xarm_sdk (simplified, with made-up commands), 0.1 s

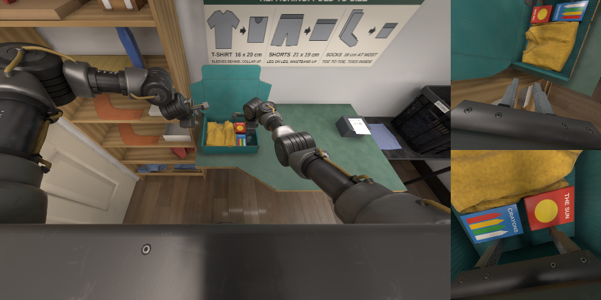R 673 -129 25, 6 0 -100, 100 0 6, 90. L 616 138 210, 56 -14 -82, -83 0 -56, 31. Base. Head 0 57. Camera 120 0 715, 54 0 -84, 0 -100 0
right.set_servo_cartesian([673.4, -128.8, 25.3, 176.8, 0.0, 90.0])
right.set_gripper_position(696)
left.set_servo_cartesian([616.4, 137.7, 209.9, -145.5, -6.4, -94.5])
left.set_gripper_position(240)
base.move(0.0, 0.0, 0.0)
head.move(0.0, 57.4)

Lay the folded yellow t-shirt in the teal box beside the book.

right.set_servo_cartesian([672.5, -128.8, 45.1, 176.3, 0.0, 90.0])
right.set_gripper_position(673)
left.set_servo_cartesian([616.5, 137.8, 209.8, -145.6, -6.4, -94.5])
